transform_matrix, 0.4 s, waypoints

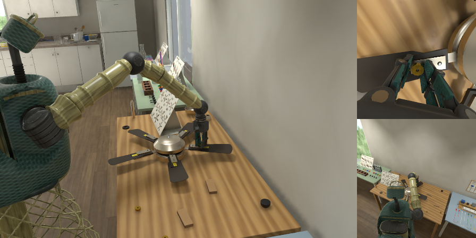R 913 -175 857, 0 0 -100, -33 95 0, 31. Base. Camera -87 -1488 1708, 50 78 -39, 83 -55 -4
matrix: -0.945 -0.326 -0.001 0.913 -0.326 0.945 -0.001 -0.175 0.002 0.000 -1.000 0.857; gripper: 0.031
base: 0.000 0.000 0.000

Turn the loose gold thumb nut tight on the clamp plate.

matrix: -0.946 -0.325 0.000 0.912 -0.325 0.946 -0.001 -0.173 0.000 -0.001 -1.000 0.857; gripper: 0.038
base: 0.000 0.000 0.001
